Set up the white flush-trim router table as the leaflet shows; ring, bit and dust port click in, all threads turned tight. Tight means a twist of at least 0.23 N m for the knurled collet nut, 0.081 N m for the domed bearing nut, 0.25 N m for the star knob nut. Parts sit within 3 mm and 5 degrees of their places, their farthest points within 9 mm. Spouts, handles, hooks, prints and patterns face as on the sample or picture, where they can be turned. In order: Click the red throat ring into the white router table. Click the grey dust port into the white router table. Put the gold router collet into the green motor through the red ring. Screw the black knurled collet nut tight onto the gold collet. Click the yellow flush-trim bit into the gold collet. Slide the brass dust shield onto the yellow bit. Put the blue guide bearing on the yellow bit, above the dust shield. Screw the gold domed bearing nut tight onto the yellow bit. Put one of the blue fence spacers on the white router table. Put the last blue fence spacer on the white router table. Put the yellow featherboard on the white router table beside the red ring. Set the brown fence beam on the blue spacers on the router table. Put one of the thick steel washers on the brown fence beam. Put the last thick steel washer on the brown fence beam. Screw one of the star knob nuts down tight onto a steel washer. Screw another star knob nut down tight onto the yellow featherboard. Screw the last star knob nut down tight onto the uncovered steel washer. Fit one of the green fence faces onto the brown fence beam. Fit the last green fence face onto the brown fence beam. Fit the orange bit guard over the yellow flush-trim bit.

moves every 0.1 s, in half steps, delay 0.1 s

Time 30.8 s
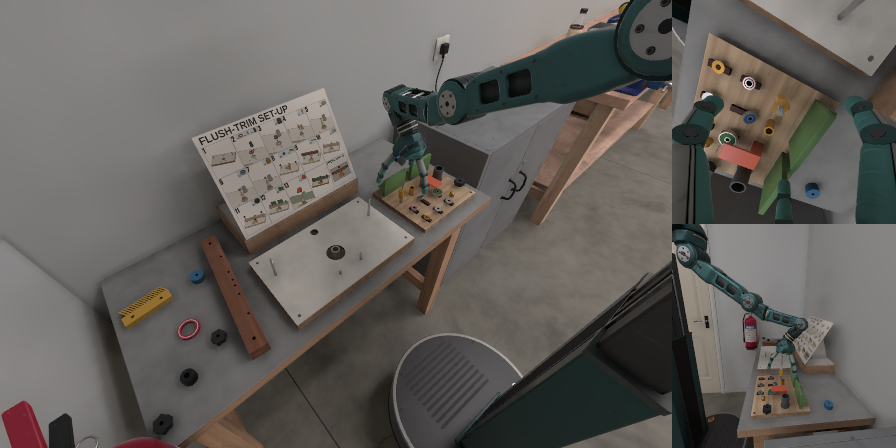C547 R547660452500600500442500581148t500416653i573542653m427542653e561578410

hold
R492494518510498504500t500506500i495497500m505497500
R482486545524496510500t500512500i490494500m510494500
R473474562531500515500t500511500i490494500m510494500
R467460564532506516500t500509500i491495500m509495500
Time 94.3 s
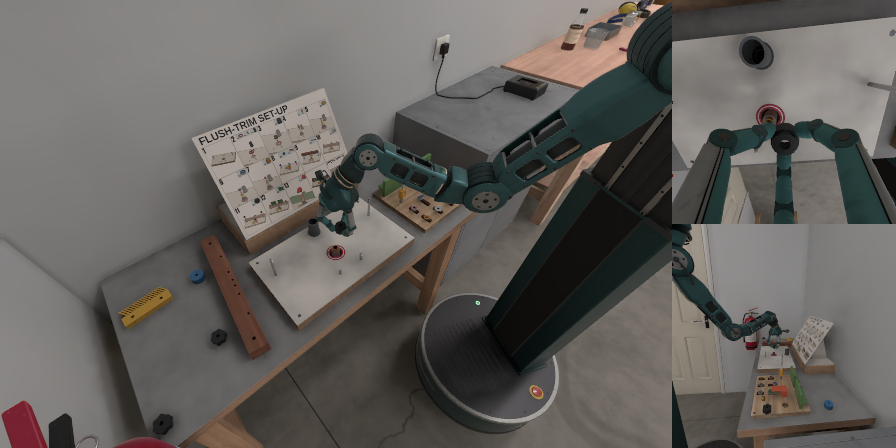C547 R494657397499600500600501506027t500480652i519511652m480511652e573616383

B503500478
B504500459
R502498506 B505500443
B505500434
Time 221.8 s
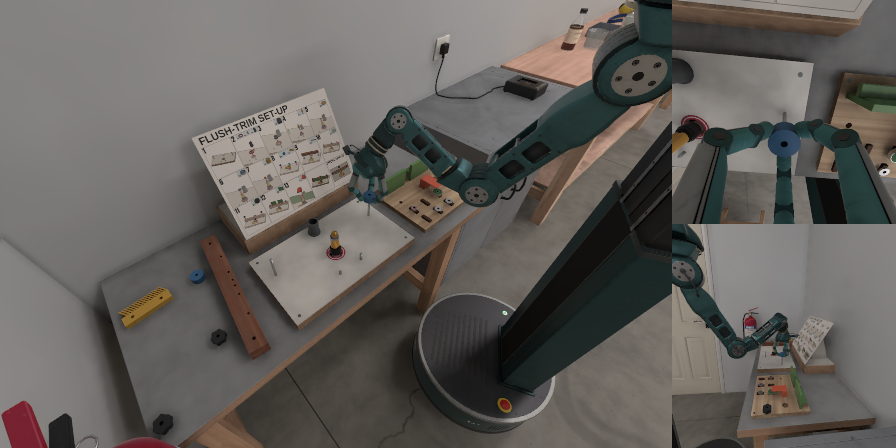C547 R516658428499600499597501524030t500477651i519511652m479512652e583632404

hold
R500514500
R500532500t500514494i480490490
R500544500
R500548500
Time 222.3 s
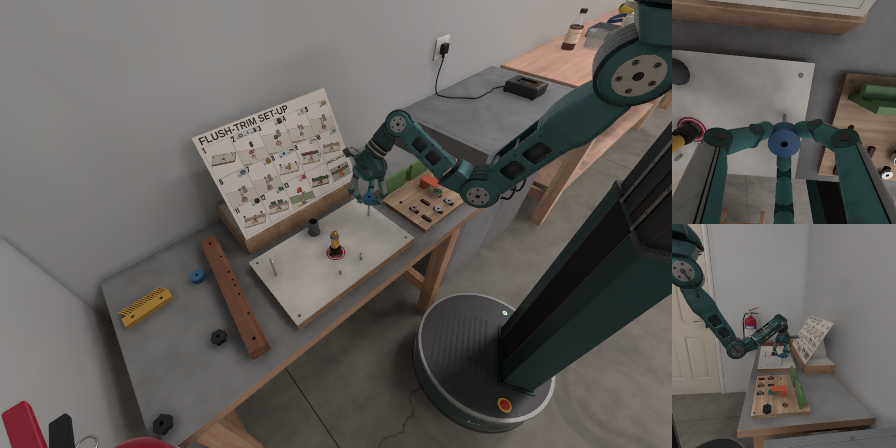C547 R515663428500600499597501524030t500477651i519511652m479512652e585633403

R500552500
R500550500
R500538500
R500526500t500511496i485492493m515491493
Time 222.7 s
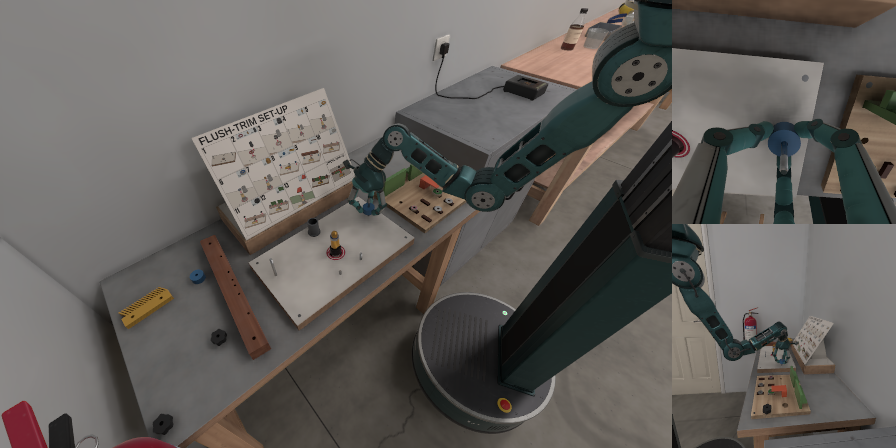C547 R515673428500600499597501524030t500477651i519511652m479512652e588634402

R500512500t500504499i495497498m505497498
Rt500499500i501500500m499500500
hold
Rt500498500i501501500m499501500
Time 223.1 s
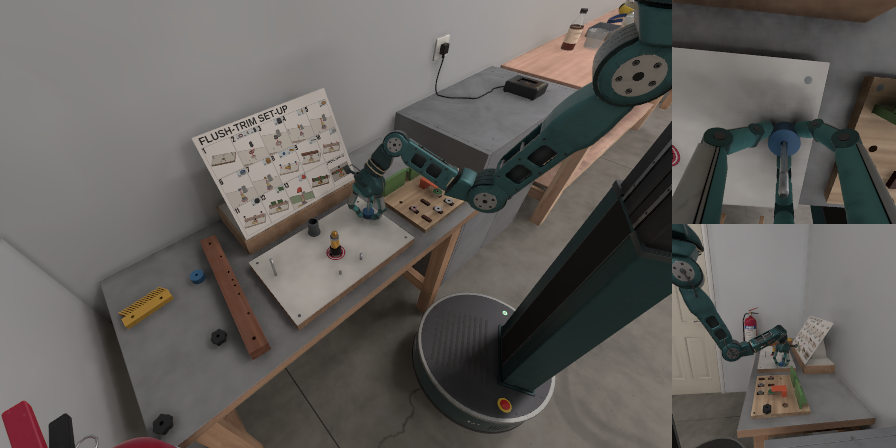C547 R515675428499600499597501524033t500475652i520512652m477513652e588634401

Rt500498500i502501500m498501500
Rt500495500i506503500m496502500
Ri507504500m496502500
Ri505503500m498501500
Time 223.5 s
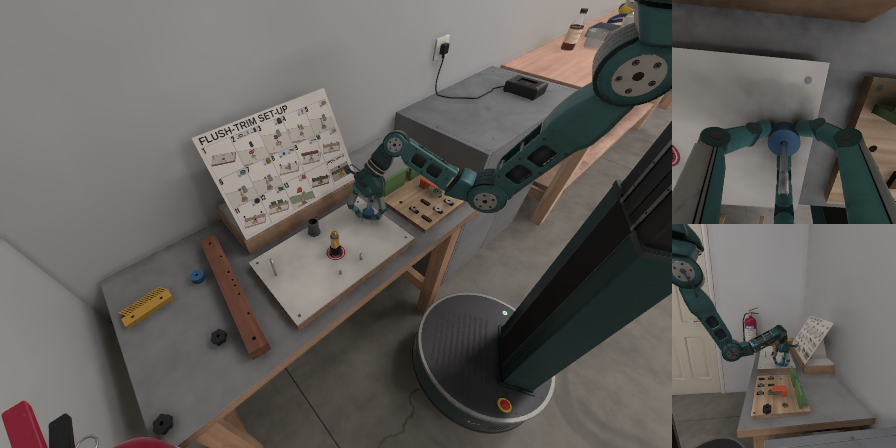C547 R515675428499600499597501524043t500471652i525514652m474515652e588634401

Rt500498500i502501500
hold
hold
R500484500
R502468501t500497500i503502500m497502500
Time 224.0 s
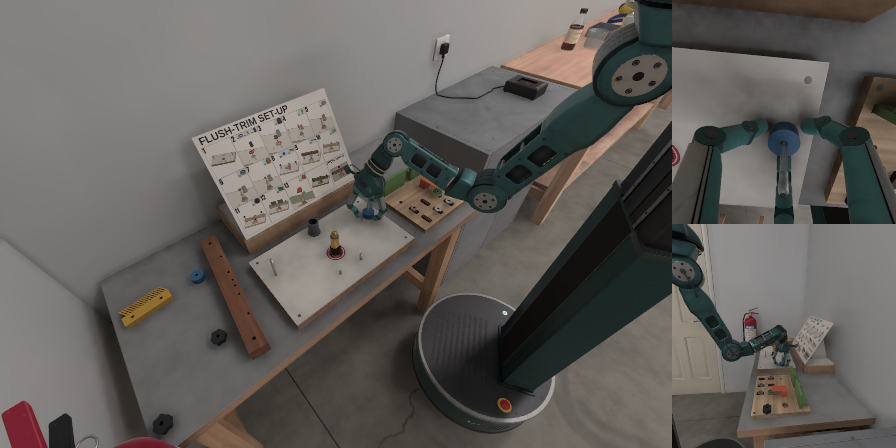C547 R516674428499600499597501524046t500469652i527516652m473516652e588634401

R503448505
R508436515501502498500
R520436538501508498500
R534444562500514500500
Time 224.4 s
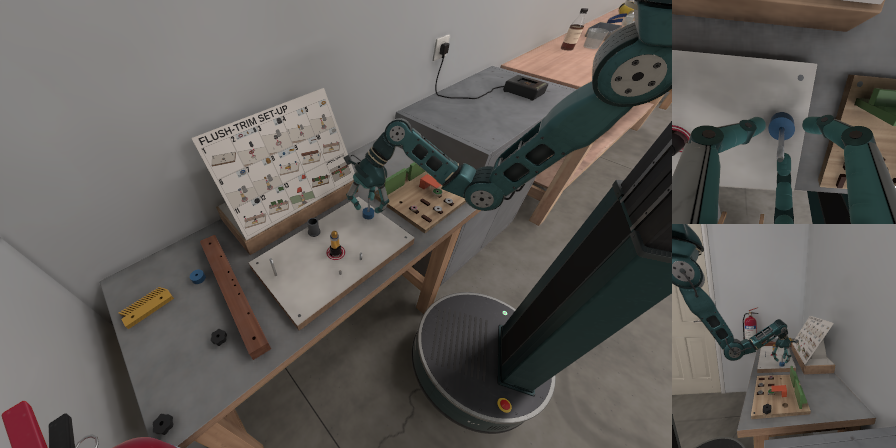C547 R518662432500600500598500521052t500466652i530517652m470517652e585633404

R542450577500514500500
R546456583498514499500
R547468587500516500500
R549480588501516498500
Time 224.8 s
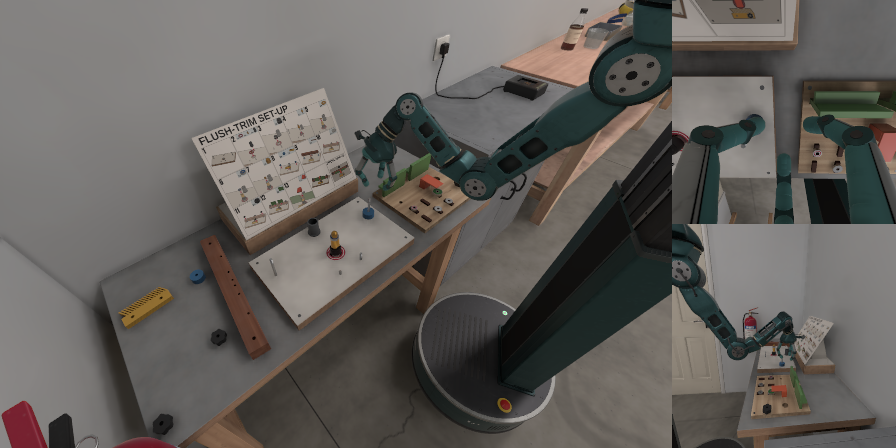C547 R526653447499600499599501512052t500466652i530517652m470517652e586630413

R551484589501518498500
R549486588501518498500
R546488583501516498500
R541488573501512498500
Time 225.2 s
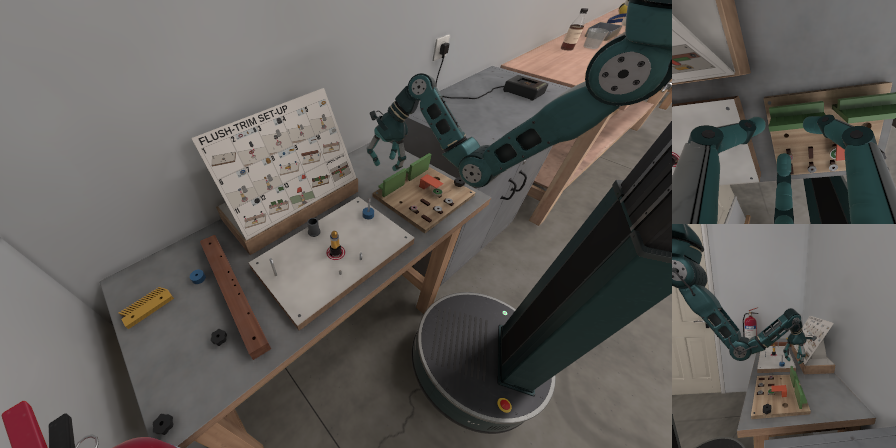C547 R537650467500600499600500498052t500466652i530517652m470517652e589627422

R532490555500510500500
R520494538
R510498519501504498500
hold
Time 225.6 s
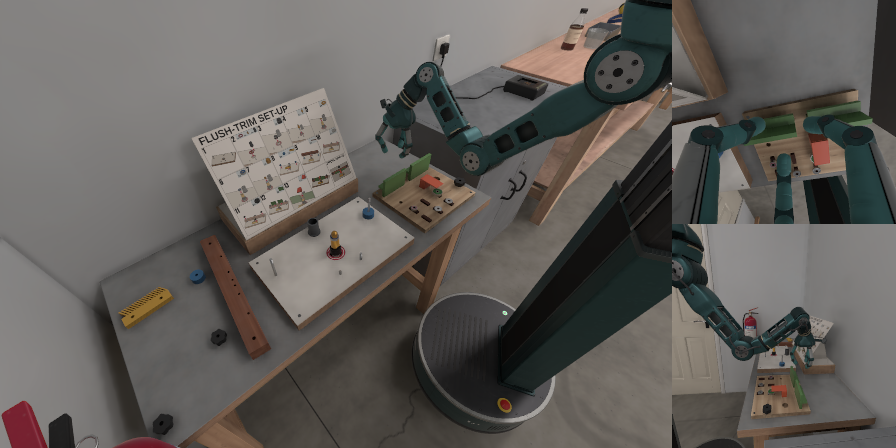C547 R542648476500600499600500493052t500466652i530517652m470517652e590625427

hold
hold
hold
B500500505
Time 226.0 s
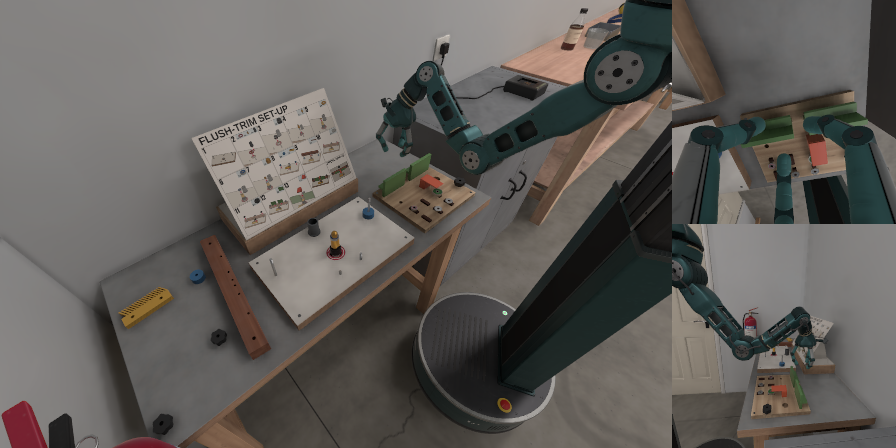C547 R542648476500600500600500493052t500466652i530517652m470517652e590625427

B500500513
B499500523
R498500499 B499500533
B499500542
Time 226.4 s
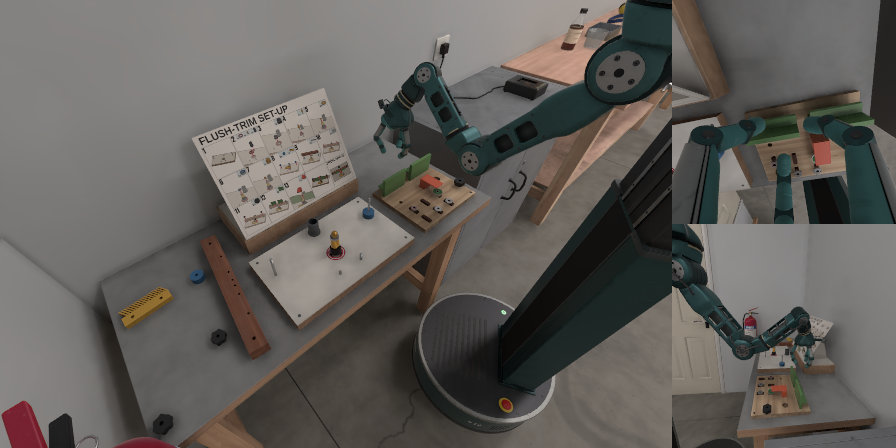C547 R538648472500600500600500497052t500466652i530517652m470517652e587625424

B499500550
R499500499500498500500 B498500557
B498500564
B498500570
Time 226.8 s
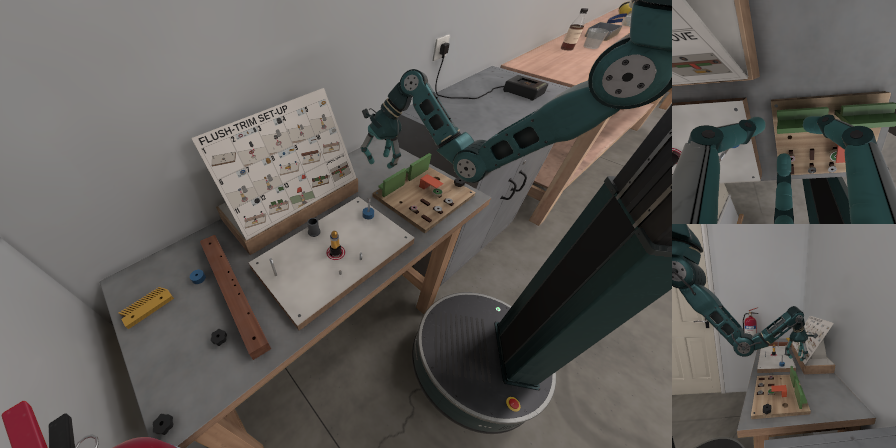C547 R524648453500600500599500515052t500466652i530517652m470517652e581625416

R499498498 B498500574
B497500579
R499500498 B497500582
B497500584
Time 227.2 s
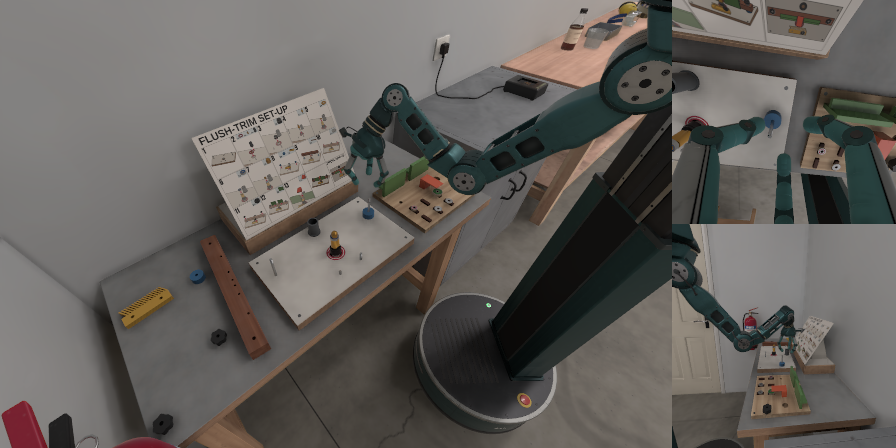C547 R510648426500600500593500537052t500466652i530517652m470517652e574625403

B498500585
B498500585
B497500583
B497500580
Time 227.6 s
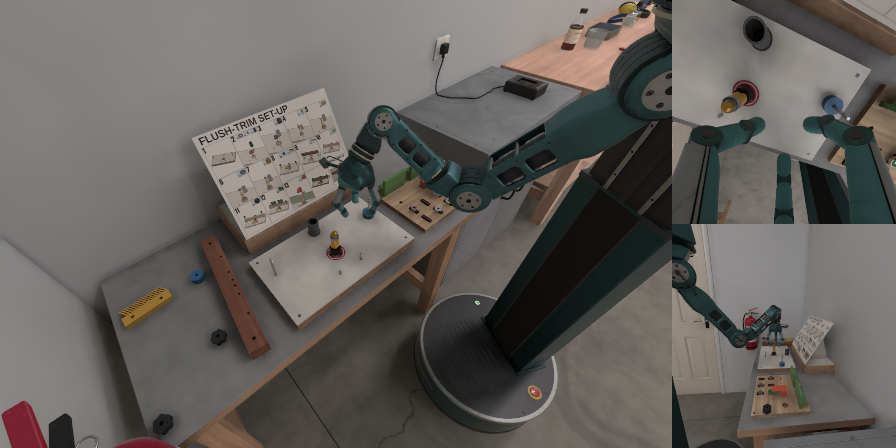C547 R503648398500600500583500556052t500466652i530517652m470517652e571625387

B497500578
B498500573
B498500567
B498500560
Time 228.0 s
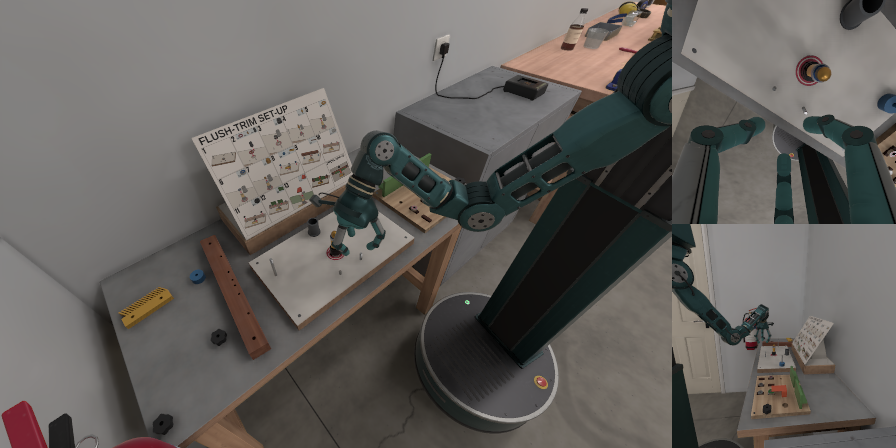C547 R504648365500600500566500575052t500466652i530517652m470517652e571625373

B498500553
B498500545
R502500502 B499500536
B499500527
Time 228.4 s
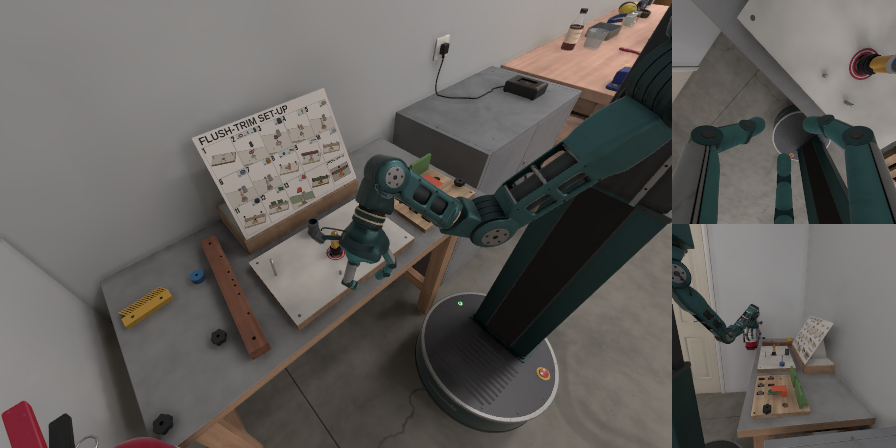C547 R507648348500600500557500582052t500466652i530517652m470517652e573625364

R500500502 B499500518
R497500504
B503500499
B510500493
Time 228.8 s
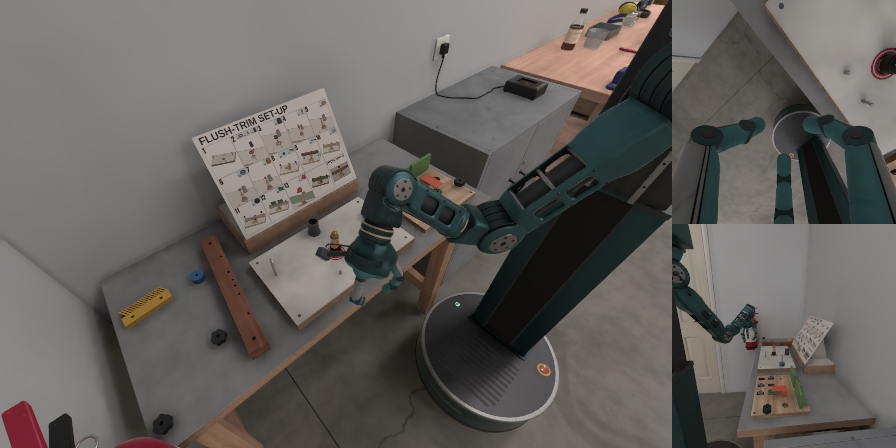C547 R508648343500600500553500585052t500466652i530517652m470517652e573625362

B519500487
R497502495500502500500 B527500480
B535499474
R496502499 B543499470
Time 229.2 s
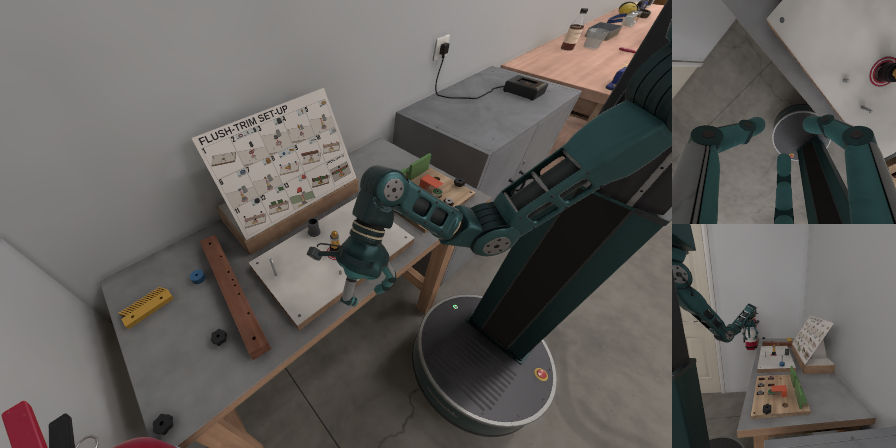C547 R501648342500600500556500583052t500466652i530517652m470517652e565625358

B550498467
B556498464
B561497460
B565497459
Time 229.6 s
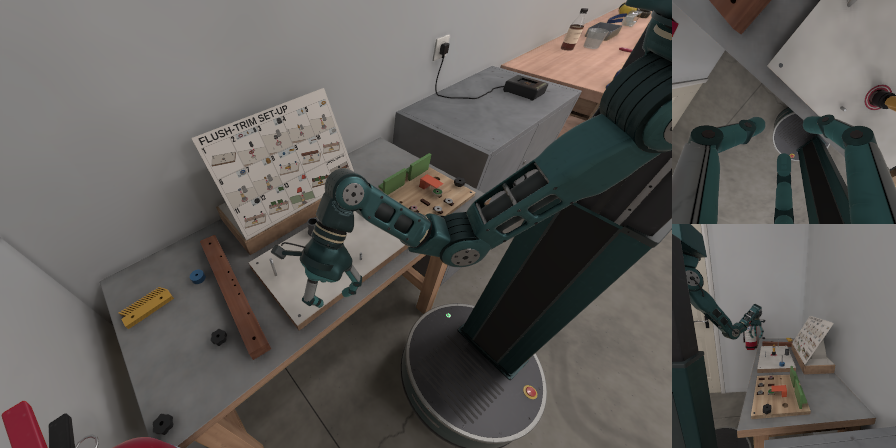C547 R478648342500600500565500576052t500466652i530517652m470517652e545625351

B569497457
B572497457
B573496455
B573496455
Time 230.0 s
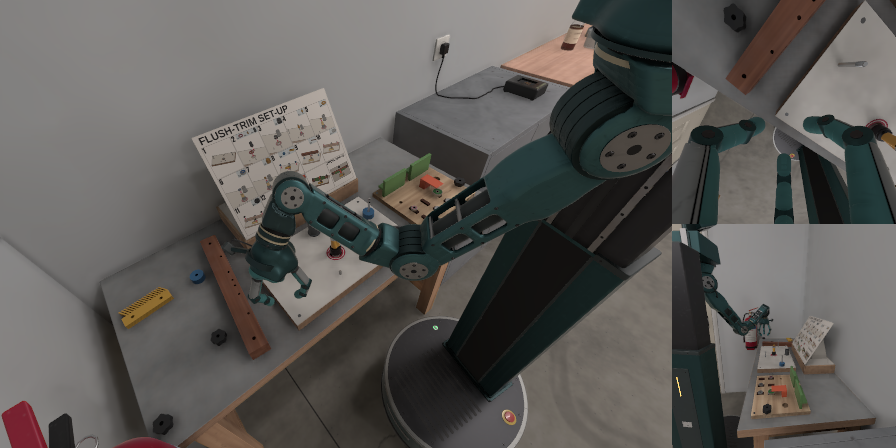C547 R451648345500600500574500567052t500466652i530517652m470517652e519625345

B572496457
B570497460
B568497461
B564497462
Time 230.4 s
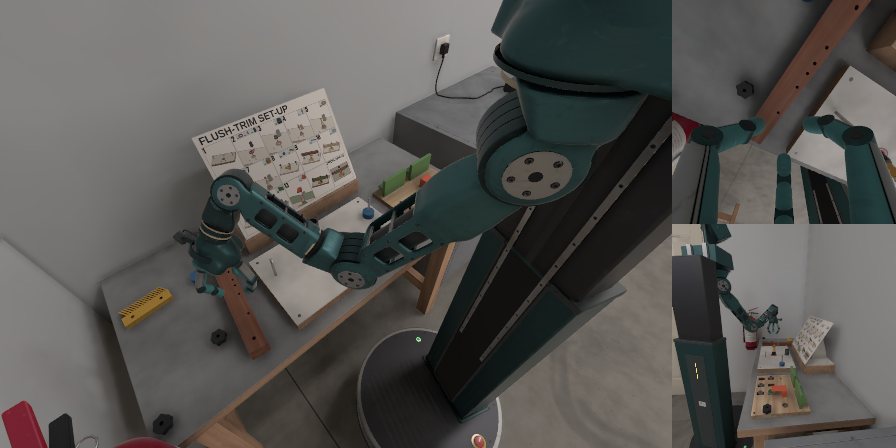C547 R427648350500600500581500558052t500466652i530517652m470517652e492625343

B559497464
B554498469
B548498474
B540498477
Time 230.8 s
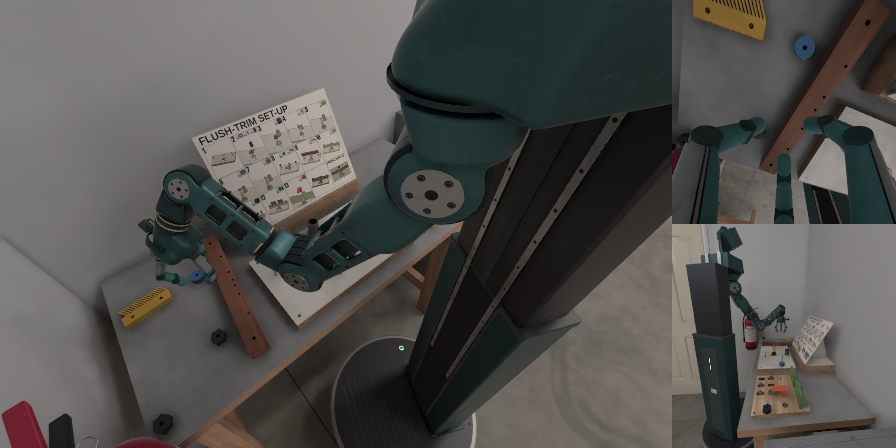C547 R406648357500600500587500550052t500466652i530517652m470517652e471625343

B532499482
R504498499 B524499488
B516499492
hold
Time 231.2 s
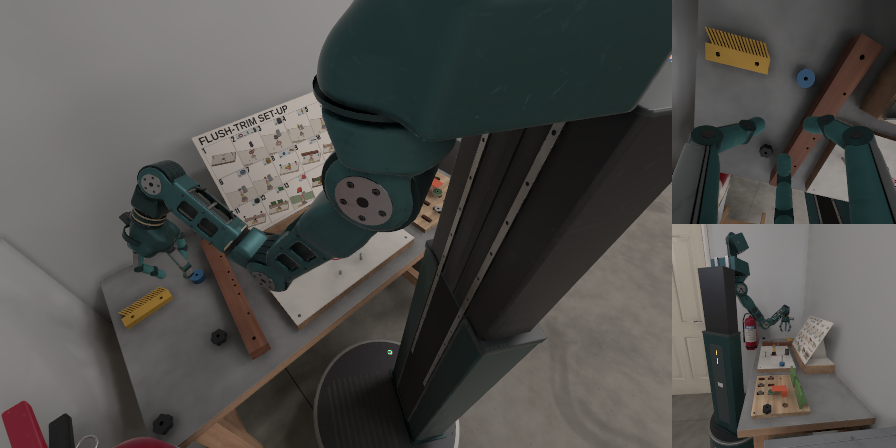C547 R395648361500600500589500545052t500466652i530517652m470517652e461625344

hold
hold
hold
hold
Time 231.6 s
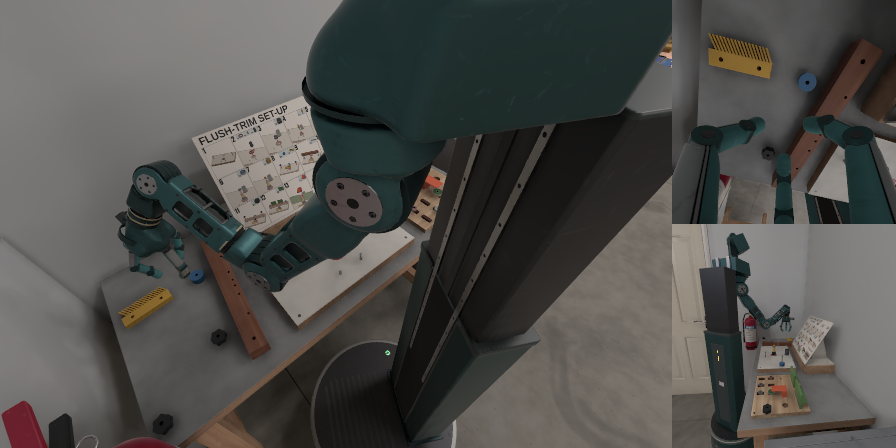C547 R395648361500600500589500545052t500466652i530517652m470517652e460625344

hold
hold
hold
hold
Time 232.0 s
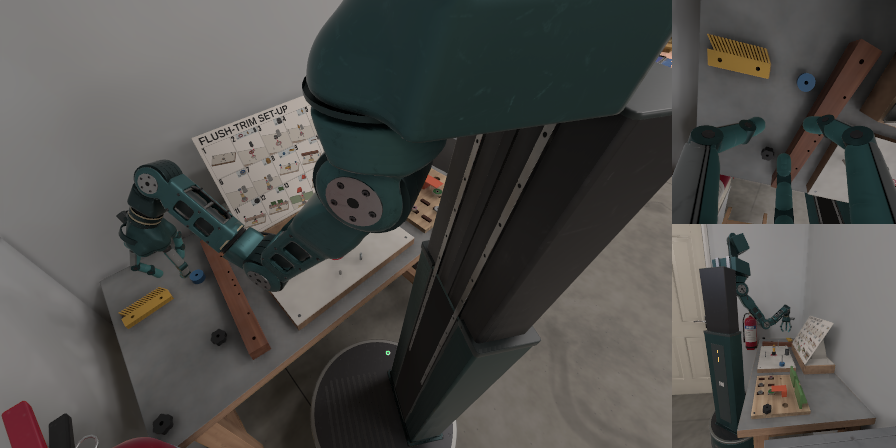C547 R395648362500600500589500545052t500466652i530517652m470517652e461625344

R499514509500498500500 B500500500
R495532521
R491554535500496500500
R487570547500492500500
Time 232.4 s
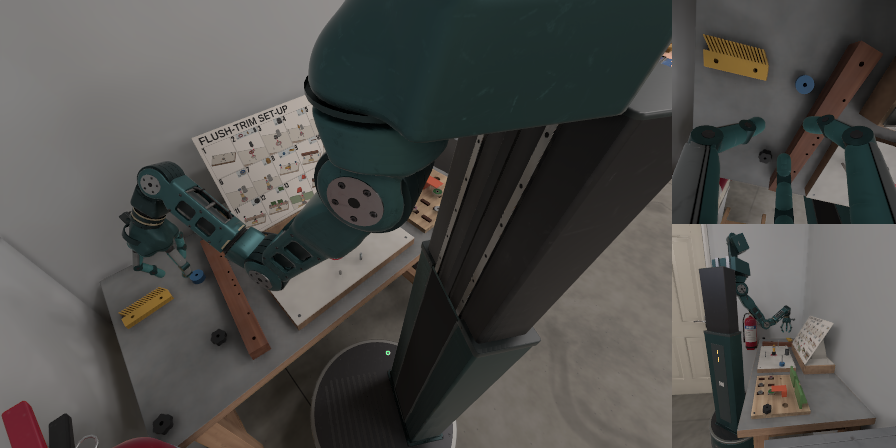C547 R394652365500600500589500546052t500466652i530517652m470517652e461625345

R487578553500492500500
R488574551501492502500
R490560539501494502500
R493542528
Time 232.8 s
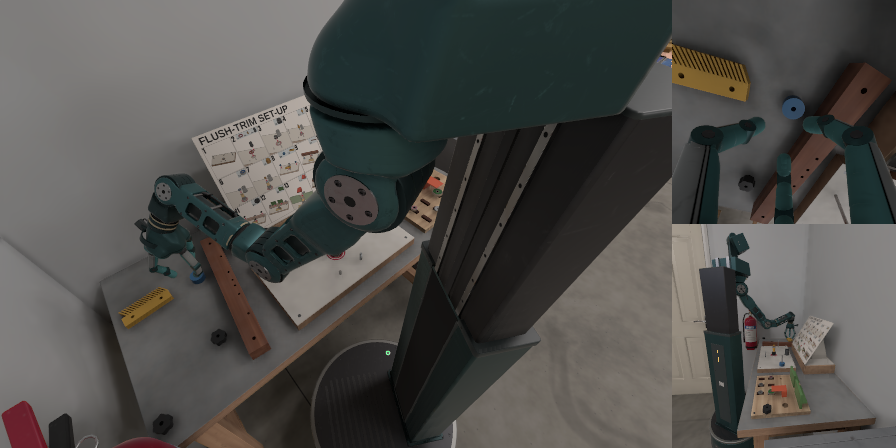C547 R391670376500600500586500551052t500466652i530517652m470517652e461623350

R496520514
hold
hold
R502500499500498500500
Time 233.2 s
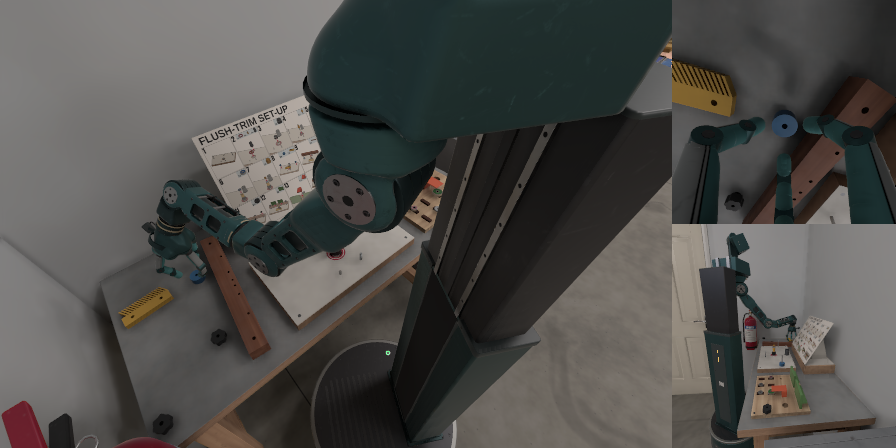C547 R391672378500600500586500551052t500466652i530517652m470517652e460622350

R500500500
hold
R499502498
R500512500
